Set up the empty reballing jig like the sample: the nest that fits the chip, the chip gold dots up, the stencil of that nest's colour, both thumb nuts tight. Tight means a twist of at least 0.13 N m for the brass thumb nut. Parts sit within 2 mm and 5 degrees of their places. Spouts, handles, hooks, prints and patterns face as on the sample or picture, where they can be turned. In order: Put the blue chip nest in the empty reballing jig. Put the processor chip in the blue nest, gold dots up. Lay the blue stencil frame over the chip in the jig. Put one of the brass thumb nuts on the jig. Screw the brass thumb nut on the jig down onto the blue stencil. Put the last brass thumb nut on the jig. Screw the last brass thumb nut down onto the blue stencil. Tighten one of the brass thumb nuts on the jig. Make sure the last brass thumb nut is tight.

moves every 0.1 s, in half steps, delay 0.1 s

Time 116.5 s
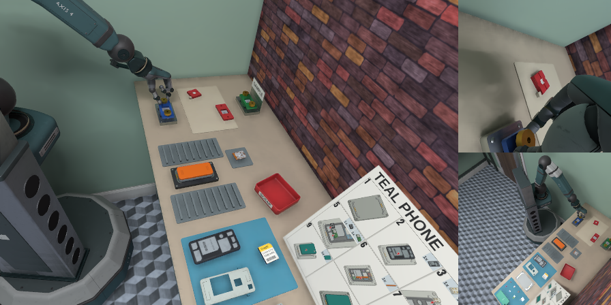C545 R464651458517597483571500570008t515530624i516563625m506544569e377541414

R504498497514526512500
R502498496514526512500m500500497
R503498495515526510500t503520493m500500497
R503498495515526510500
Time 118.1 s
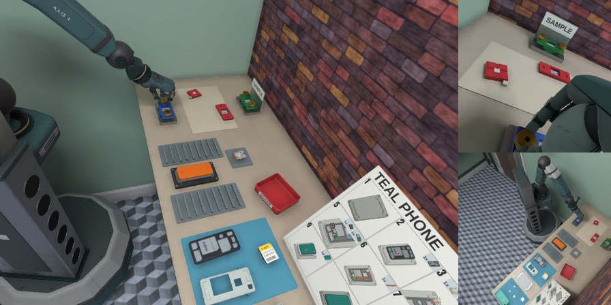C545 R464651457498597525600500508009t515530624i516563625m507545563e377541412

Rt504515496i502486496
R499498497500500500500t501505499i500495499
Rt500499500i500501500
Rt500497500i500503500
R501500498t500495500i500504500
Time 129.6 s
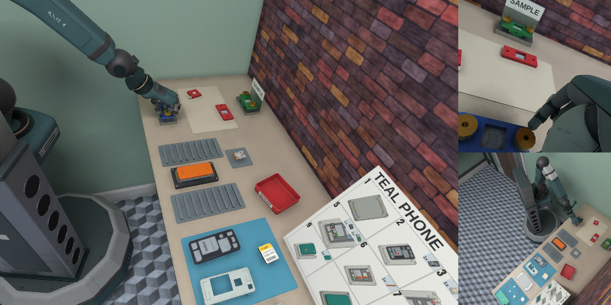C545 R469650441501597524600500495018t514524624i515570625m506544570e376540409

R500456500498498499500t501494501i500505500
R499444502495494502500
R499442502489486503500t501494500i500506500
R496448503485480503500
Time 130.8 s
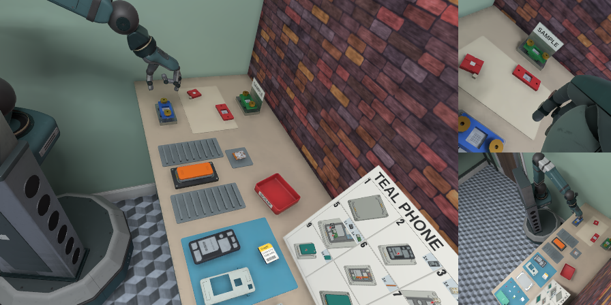C545 R467624440491600498596509527044t515506624i515587625m506544574e365539407

hold
hold
hold
hold
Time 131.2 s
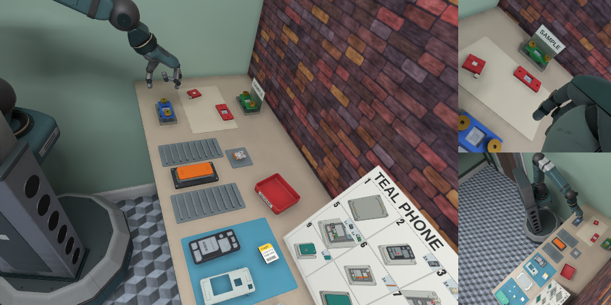C545 R467624440491600498596509528045t515506624i515588625m506544574e365539407

hold
hold
hold
hold
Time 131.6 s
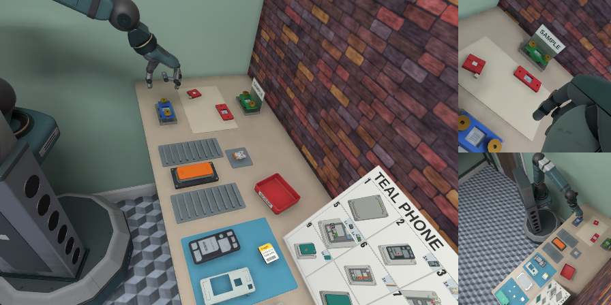C545 R467624440491600498596509528045t515506624i515588625m506544574e365539407

hold
hold
hold
hold
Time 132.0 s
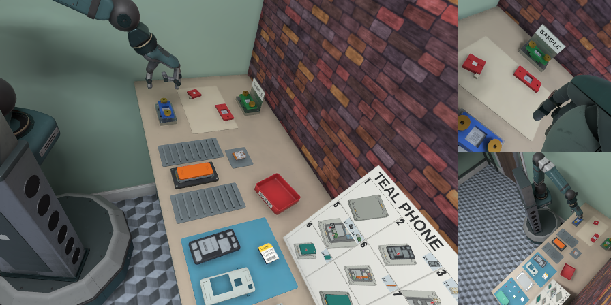C545 R467624440491600498596509528045t515506624i515588625m506544574e365539407

done
